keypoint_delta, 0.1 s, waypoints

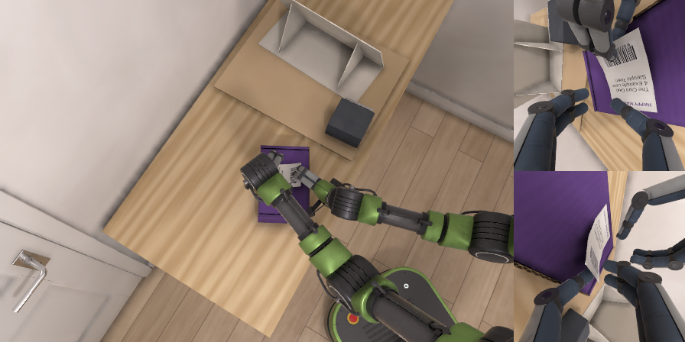R 127 1232 425, -61 45 65, -49 -86 14, 12, tips 0 -16 145, 12 14 146, -12 14 146. L 47 1208 446, 29 72 63, -30 70 -65, 31, tips 0 25 145, 12 -23 147, -12 -23 146. Base. Camera 2144, 0 94 33, 100 0 0

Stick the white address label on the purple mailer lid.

R502500500502503499498495500t500500500i500500500m500499500 L500500500499503497501497503t500500500i500500500m500500500 B500500500
